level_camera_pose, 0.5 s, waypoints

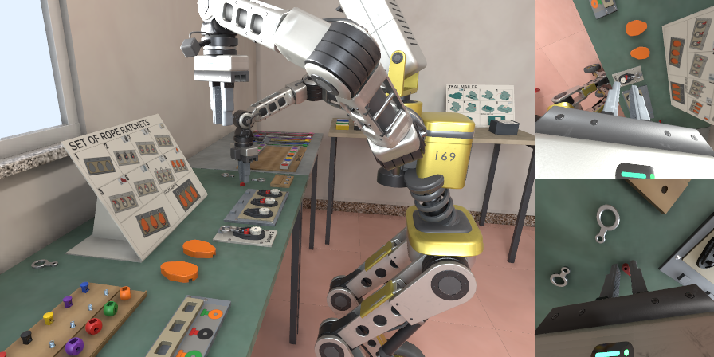R -83 400 1223, 0 100 0, 57 0 -82, 19. L -90 112 730, 0 100 0, -73 0 69, 18. Base. Camera 425, 0 31 95, 100 0 0
R479600556500600500557500418019 L477528432500600500427500569018 B500500500

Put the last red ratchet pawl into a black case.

R479602556500600500557500418019
